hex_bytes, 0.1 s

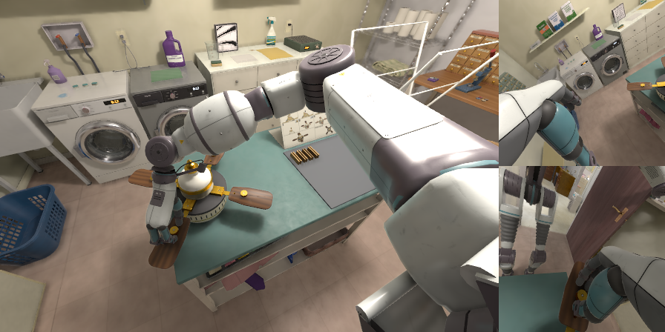R -235 562 266, 0 100 -1, -27 -1 -96, 30, tips 21 33 153, 34 83 154, 9 83 154. L -591 126 58, 0 100 0, 42 0 -91, 119, tips 21 14 152, 30 -130 154, 6 -130 154. Base. Head -25 46. Camera 684, 0 72 69, 100 0 0

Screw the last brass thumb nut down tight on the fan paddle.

800802763800800800BEC800800800800800800800800800800800800800800800000800800800800800800800800800800800800800800
